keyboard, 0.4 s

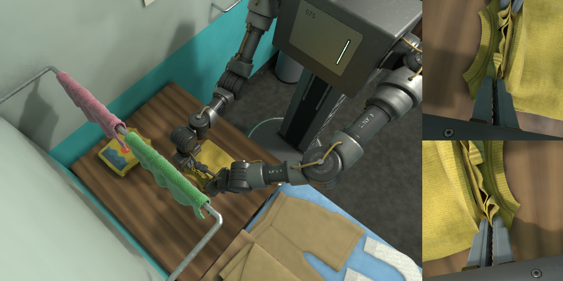R -111 1088 452, 1 100 -6, -68 -3 -73, 4. L -27 1085 373, -35 89 29, 68 3 73, 4. Base. Camera 1882, -2 89 46, 100 2 0

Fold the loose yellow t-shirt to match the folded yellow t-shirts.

R> a1 s1 k1 z24 L> f1 s2 j1 z24
